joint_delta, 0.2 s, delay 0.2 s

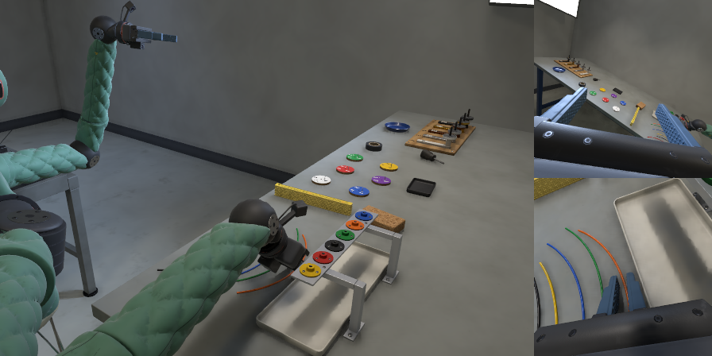R joints 76 124 -68 135 -89 53 18, 438 -646 866, 64 -3 -76, -4 -100 0, 14. L joints 73 22 -17 113 -105 74 20, 705 59 1256, 47 -88 -7, -87 -48 15, 110. Torso joints 375. Camera -203 -1061 1408, 72 56 -41, 62 -78 2

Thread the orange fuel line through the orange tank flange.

R500500497499499497499486 L500500499499500500500500
